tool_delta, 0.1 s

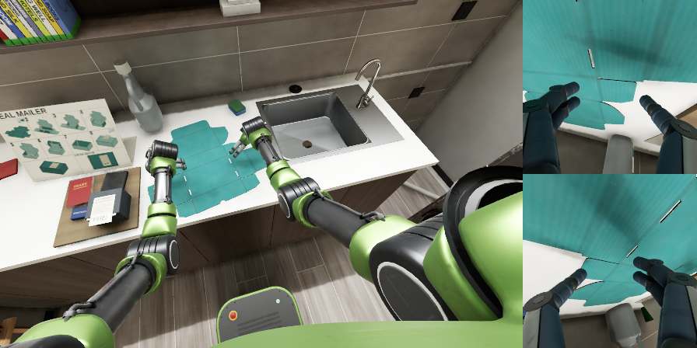R -107 787 658, -51 86 7, -44 -19 -88, 66, tips 0 -42 145, 12 41 146, -12 41 146. L -389 785 536, 1 90 43, -94 16 -31, 85, tips 0 52 146, 12 -50 147, -12 -50 147. Base. Camera 1742, 0 84 55, 100 0 0

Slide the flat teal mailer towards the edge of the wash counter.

R509496519500500500501t500500500i500501500m500501500 L509505519500500500501t500500500i500500500m500500500 B500500500
